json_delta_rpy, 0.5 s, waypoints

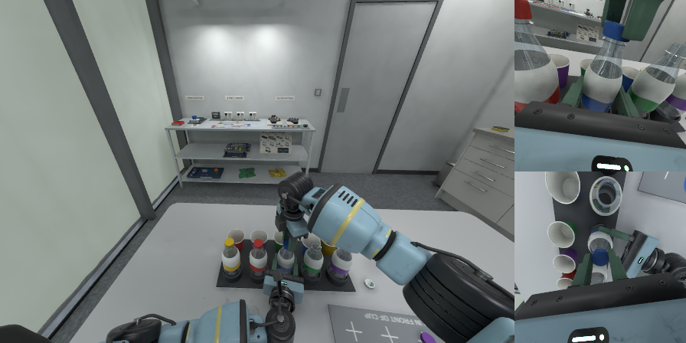R 549 18 184, 1 -1 -100, -84 -54 0, 29. L 549 21 92, 98 3 -17, 3 -100 -1, 53. Base. Camera 172 23 646, 84 22 -49, 25 -97 0

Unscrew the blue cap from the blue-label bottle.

{"right": {"position": {"x": -2.7, "y": 0.9, "z": 0.4}, "rotation": {"roll": 0.6, "pitch": 0.7, "yaw": 65.5}, "grip": 0.00}, "left": {"position": {"x": 2.3, "y": 0.1, "z": -0.9}, "rotation": {"roll": 0.2, "pitch": 0.4, "yaw": -0.2}, "grip": 0.44}, "base": {"forward": 0.0, "left": -0.1, "turn_left": 0.0}}
